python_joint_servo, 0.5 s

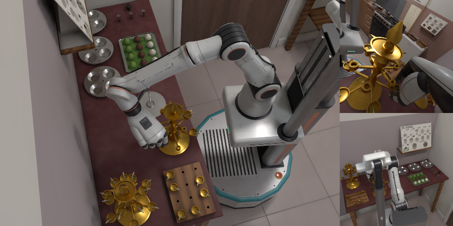R joints -10 26 90 -2 107 -157, 510 189 147, -9 -2 -100, -59 81 4, 14, tips 21 42 177, 21 91 178, 10 64 89, -15 61 79, -31 59 72. Torso joints 453. Base. Camera 497 717 1358, -3 -47 -88, -100 7 0
arm.servo_j([-0.171, 0.454, 1.566, -0.031, 1.871, -2.736])
arm.gripper.move(0.014)
arm.move_thumb(0.021, 0.042, 0.177)
arm.move_index(0.021, 0.091, 0.178)
arm.move_middle(0.010, 0.064, 0.089)
arm.move_ring(-0.015, 0.061, 0.079)
arm.move_little(-0.031, 0.059, 0.072)
torso.move(0.453)
base.move(0.000, 0.000, 0.000)

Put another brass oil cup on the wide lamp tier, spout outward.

arm.servo_j([-0.170, 0.454, 1.568, -0.029, 1.868, -2.737])
arm.gripper.move(0.021)
arm.move_thumb(0.021, 0.037, 0.177)
arm.move_index(0.021, 0.096, 0.179)
arm.move_middle(0.010, 0.064, 0.090)
arm.move_ring(-0.015, 0.061, 0.080)
arm.move_little(-0.031, 0.059, 0.073)
